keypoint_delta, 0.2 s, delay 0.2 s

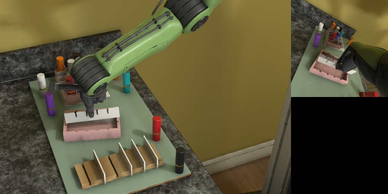R -140 731 894, -3 100 4, 0 -4 100, 0, tips 15 39 125, 16 53 126, 6 44 66, -10 41 59. Base. Camera 814, 0 61 79, 100 0 0

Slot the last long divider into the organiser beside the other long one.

R497503502500501500501501500t500507498i501492498m500500500r500500500 B500500500
